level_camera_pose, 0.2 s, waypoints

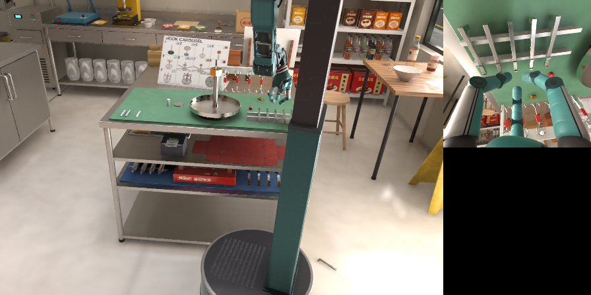R 299 648 1649, -6 96 28, -77 -22 60, 22, tips 0 -20 153, 16 9 152, -17 10 152. Base. Camera 1558, 2 49 87, 100 -4 0
R575662662494596528423478560022t500500500i500500500m500500500 B500500500

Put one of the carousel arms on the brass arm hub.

R581665657496599511405493531023i501500500m499501500
